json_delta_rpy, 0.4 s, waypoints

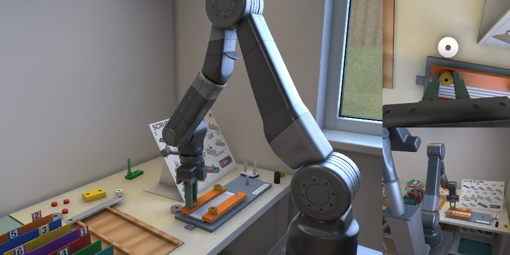R 459 -56 49, 0 0 -100, 25 -97 0, 26. Base. Camera -115 690 508, 59 -77 -24, -80 -61 -1

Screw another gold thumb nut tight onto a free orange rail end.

{"arm": {"position": {"x": 0.0, "y": 0.0, "z": 0.5}, "rotation": {"roll": 0.0, "pitch": 0.1, "yaw": -1.3}, "grip": 0.37}, "base": {"forward": 0.1, "left": 0.1, "turn_left": 0.0}}
